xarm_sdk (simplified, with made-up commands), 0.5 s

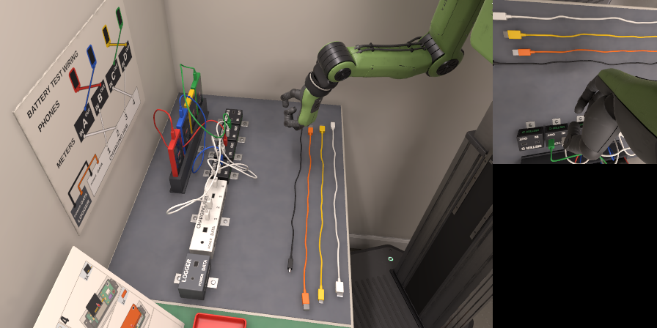R 368 -309 141, 57 -66 -50, -13 52 -84, 7, tips 17 31 106, 18 63 108, 7 44 75, -10 40 66. Base. Camera 649 485 824, -15 -67 -73, -97 22 0
arm.set_servo_cartesian([367.8, -309.4, 141.1, -120.6, 12.2, -146.2])
arm.set_gripper_position(64)
arm.move_thumb(17.2, 31.1, 106.1)
arm.move_index(18.0, 62.7, 108.1)
arm.move_middle(6.6, 43.9, 74.6)
arm.move_ring(-10.3, 40.4, 66.0)
base.move(0.0, 0.0, 0.0)

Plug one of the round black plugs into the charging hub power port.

arm.set_servo_cartesian([368.5, -308.9, 141.2, -120.7, 12.2, -146.2])
arm.set_gripper_position(62)
arm.move_thumb(17.2, 31.2, 106.2)
arm.move_index(18.0, 62.8, 108.0)
arm.move_middle(6.6, 43.9, 74.7)
arm.move_ring(-10.3, 40.4, 66.1)
base.move(0.0, 0.0, -8.3)
